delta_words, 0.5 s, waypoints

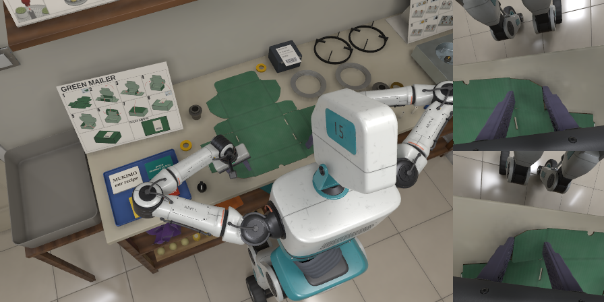R 336 1251 724, -27 96 -11, -89 -30 -35, 55. L 31 1250 602, 27 96 11, -89 29 -36, 53. Base. Camera 1280, -2 87 48, 100 2 0

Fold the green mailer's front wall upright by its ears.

R left 23 up 7 near 17 tipnear 5 tipleft 14 close 45 L right 28 up 6 away 3 tipaway 6 tipright 14 close 53 B500500500
